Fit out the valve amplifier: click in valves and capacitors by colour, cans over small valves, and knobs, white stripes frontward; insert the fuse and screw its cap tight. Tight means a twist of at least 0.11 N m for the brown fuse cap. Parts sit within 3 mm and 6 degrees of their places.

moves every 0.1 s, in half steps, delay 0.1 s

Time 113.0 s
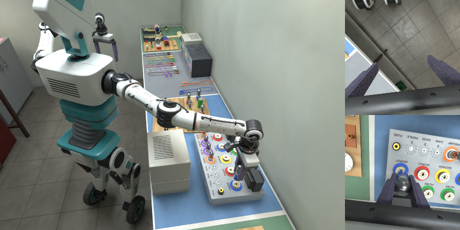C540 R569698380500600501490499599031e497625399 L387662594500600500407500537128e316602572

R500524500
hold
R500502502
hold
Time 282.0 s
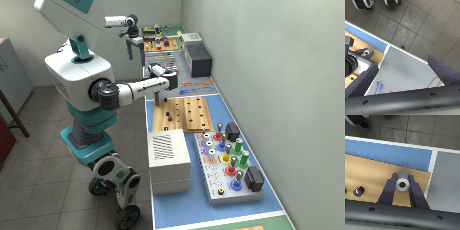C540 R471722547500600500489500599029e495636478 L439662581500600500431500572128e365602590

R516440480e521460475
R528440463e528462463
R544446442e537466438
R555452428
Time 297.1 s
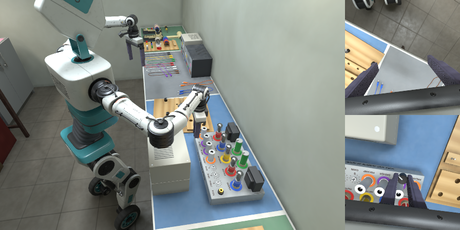C540 R530697441500600501490499599023e490628377 L439662581500600500431500572128e365602590

R522494454498522500500
R522492446500526500500
R522490435500530498500
R522490427500534498500e472512476 Le498500500
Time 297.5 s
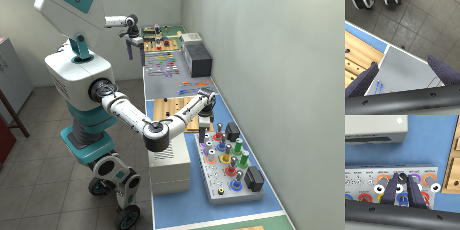C540 R535695430500600501509499600023e486628374 L439662581500600500431500572128e365602590

R525490422500536500500
R526488420500538500500
R524490420498538500500
R524492420498536500500
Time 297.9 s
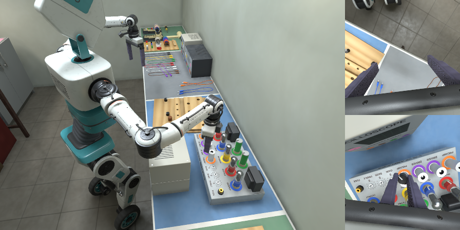C540 R540693413500600501536499593023e480630369 L439662581500600500431500572128e365602590

R524494420498536500500
R525500422500536498500
R523508425500534498500
R521516431498532500500e496508499
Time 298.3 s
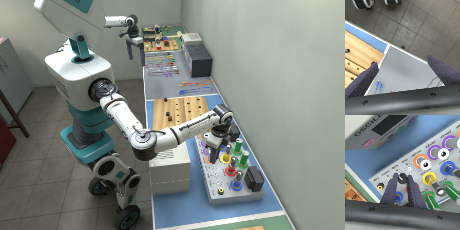C540 R546692395500600501560499580023e477630366 L439662581500600500431500572128e365602590

R519526442498526500500
R517542457500516498500
R509554469500508498500
R504554483
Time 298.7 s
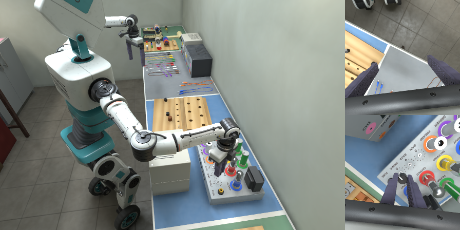C540 R549699384500600500572500569023e476631366 L439662581500600500431500572128e365602590

R503546495
R500526500
hold
R500500500
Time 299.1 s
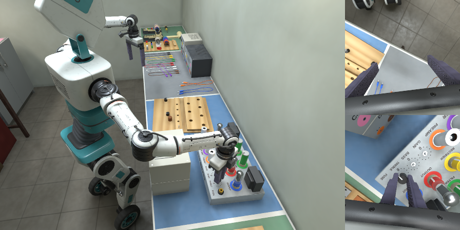C540 R550707382500600500573500569023e476631366 L439662581500600500431500572128e365602590

hold
hold
R500504502
R499508502
R500510500
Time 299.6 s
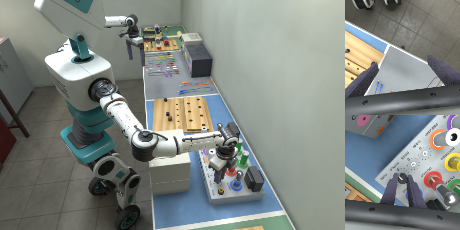C540 R550707382501600500573499569023e477631366 L439662581500600500431500572128e365602590

R500512498
R500512500
R500510500
hold
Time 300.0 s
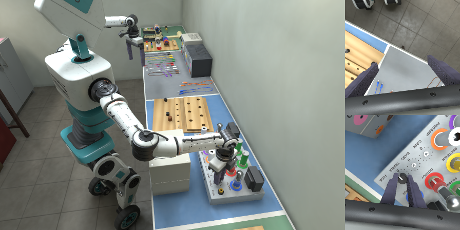C540 R550710382501600500573499569023e477631367 L439662581500600500431500572128e365602590

R498502500
hold
R500500500
R500502500
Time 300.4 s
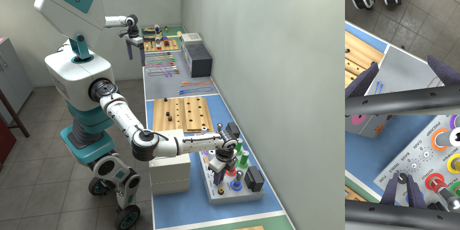C540 R550711383501600500573499569023e477631367 L439662581500600500431500572128e365602590

R500508500
R500516500
R500522500
R500524500
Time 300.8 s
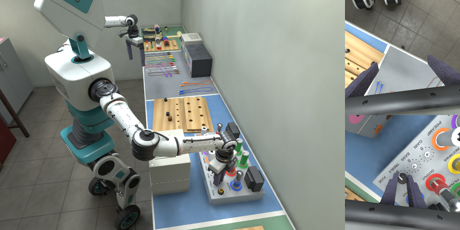C540 R550712382501600500573499568023e477631367 L439662581500600500431500572128e365602590

R500526500
hold
hold
R500510500
R500498500
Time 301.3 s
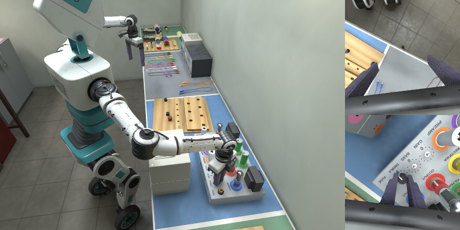C540 R550712382501600500573499568023e478631367 L439662581500600500431500572128e365602590

R500496500
hold
hold
hold
R500496500500500500510
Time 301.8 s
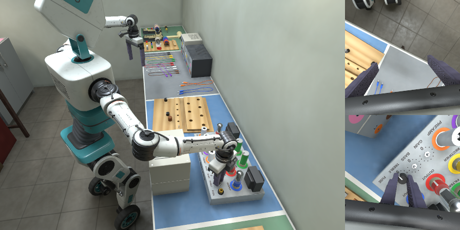C540 R550712383501600500573499569023e477631367 L439662581500600500431500572128e365602590

R500496500500500500508
hold
hold
hold
R500500500
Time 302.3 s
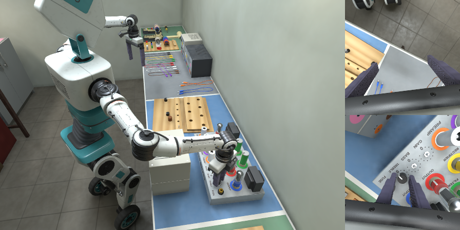C540 R550712382501600500573499569031e477631367 L439662581500600500431500572128e365602590

R500488500
R500468500
R497450505
R493440516e495506497
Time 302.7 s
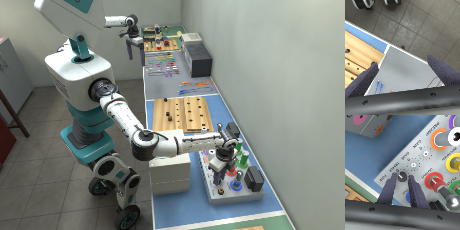C540 R550710382501600500573499569031e476631366 L439662581500600500431500572128e365602590

R491442531
R485452551500498502500
R477466569499496502503
R473478586500494500500
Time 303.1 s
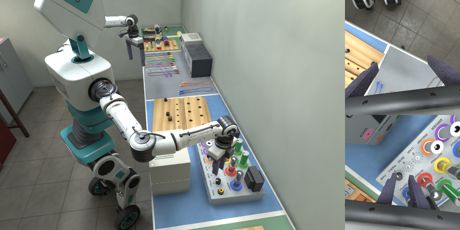C540 R548696389501600500572499569031e476631366 L439662581500600500431500572128e365602590

R469490598500492500500
R468500602500492502500
R469504604500494502500
R467506604502494501500
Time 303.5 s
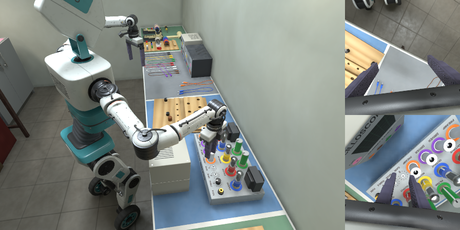C540 R541694409501600499569500573034e479630368 L439662581500600500431500572128e365602590

R468508600502494501503
R469508596502494500500
R468506590500494500500
R463506587500494502500
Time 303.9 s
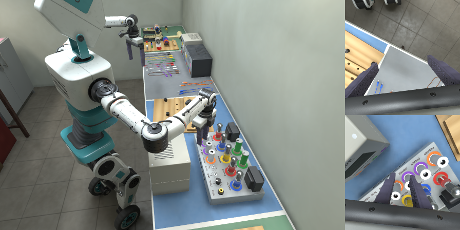C540 R534695431501600500565500576037e486628374 L439662581500600501431500572128e365602590

R459506590502492501500
R454508593502492500500
R453508595502494500500e541488554 Le502500500
R453506597502494501500
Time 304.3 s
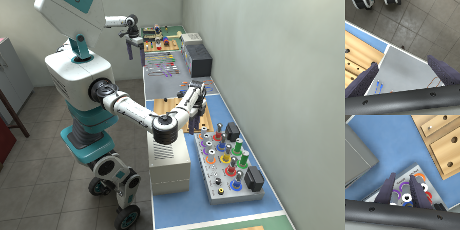C540 R525697451501600500561500579037e494627383 L439662581500600501431500572128e365602590

R453506597500492502500
R449510596500492500500
R451508596502494500500
R453506597502494501500
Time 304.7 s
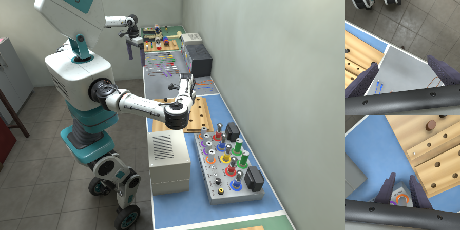C540 R515698472501600499557500582037e504625398 L439662581500600501431500572128e365602590

R451508598500492502500e529488596
R451508596500492500500
R453510595502494500500
R453518595502494500500
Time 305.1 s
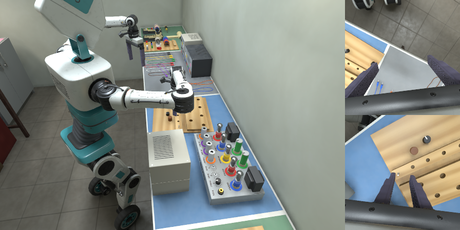C540 R504700493500600499553500585037e510623420 L439662581500600501431500572128e365602590

R456526591502494500500
R460536581502494500500
R468548565
R478558544502498501500e491524551
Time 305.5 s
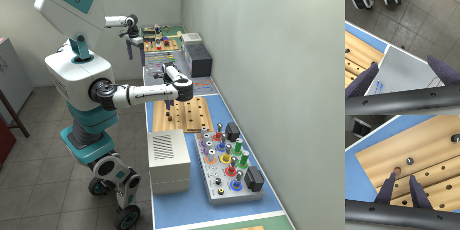C540 R494706513501600500549500587037e511626441 L439662581500600501431500572128e365602590

R488560526
R494552512502498500500
R499536502
R500516500
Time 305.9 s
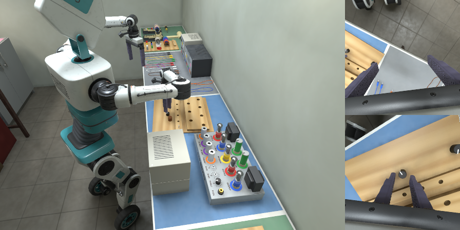C540 R490718520500600500548500588037e509631449 L439662581500600501431500572128e365602590

hold
hold
hold
R502512500
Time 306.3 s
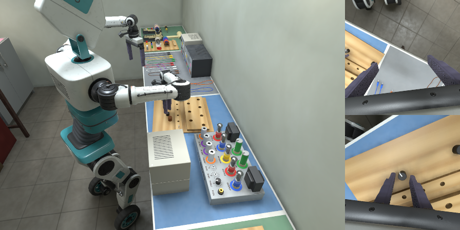C540 R490720520500600500548500588037e509632449 L439662581500600500431500572128e365602590

R502526500
R500532500
R500526500
R500516500
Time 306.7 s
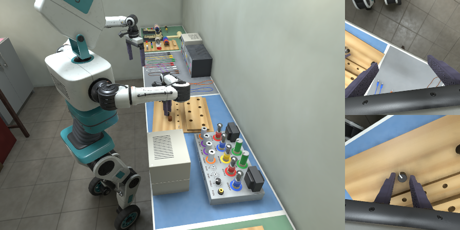C540 R491724520500600500548500588037e509635450 L439662581500600500431500572128e365602590

R500506498
hold
R500498500500500500463
hold
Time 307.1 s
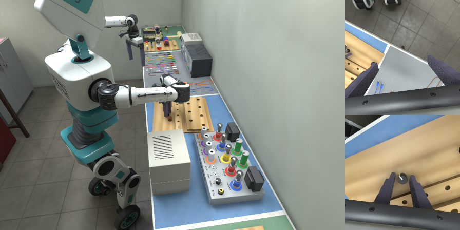C540 R491726519500600500548499588037e509636450 L439662581500600500431500572128e365602590

hold
hold
hold
hold
R500480500
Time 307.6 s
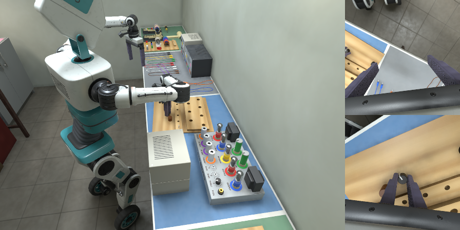C540 R491726519500600500548499588023e509636450 L439662581500600500431500572128e365602590

R503458495
R508444484e507468478
R515440470e509460467
R525442451498502500500e511466442
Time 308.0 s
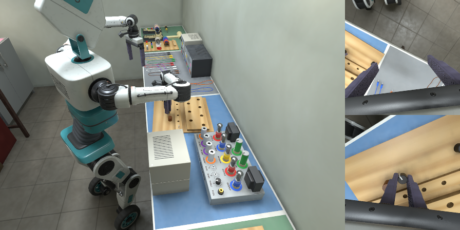C540 R491720519500600501548499588023e509632447 L439662581500600500431500572128e365602590

R533448433498504500500e509478424
R540458419500504500500e504480411
R544470409500504500500e498486404
R546478405498504500500e491494401
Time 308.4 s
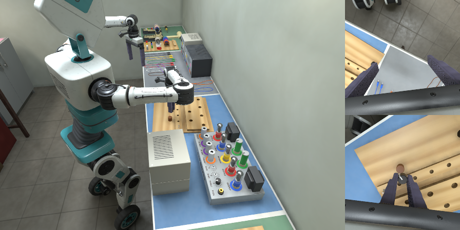C540 R499707504501600501549499587023e511625431 L439662581500600500431500572128e365602590

R548480407498504500500e484492405
R547484405498504500500
R547484405498504500500
R547484405498504500500
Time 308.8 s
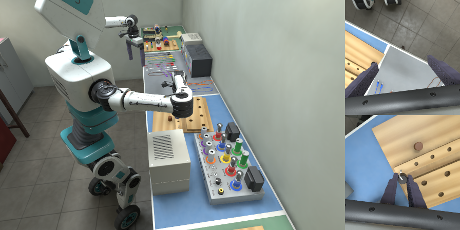C540 R508703486501600501552499586023e508624409 L439662581500600500431500572128e365603590

R547486405498504500500
R548486407500506498500e460504425
R549484404
R547484405498504500500
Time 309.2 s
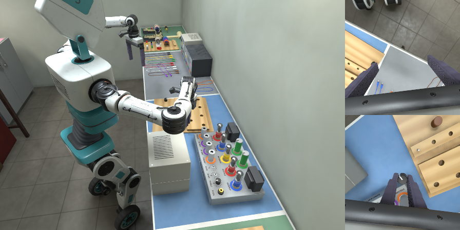C540 R519699463500600501555499584023e499626390 L439662581500600500431500572128e365602590

R547486405498504500500
R548484407498504500500
R546484405498504499500
R541484404500504498500
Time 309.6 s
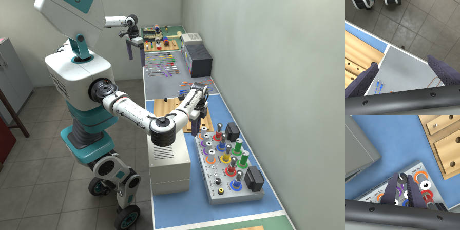C540 R530696442500600501557500582023e490628378 L439662581500600500431500572128e365602590

R538484401500506498500
R538486399e468512477
R538488401498504500500e475514481
R537496403498504500500
